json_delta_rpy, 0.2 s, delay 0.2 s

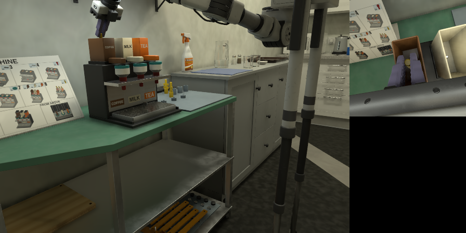R 760 515 1149, 58 0 -82, 1 -100 0, 11. Base. Camera -147 1172 1103, 61 -74 -27, -78 -63 -3

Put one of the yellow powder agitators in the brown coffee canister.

{"arm": {"position": {"x": 0.2, "y": 0.2, "z": -7.4}, "grip": 0.00}}
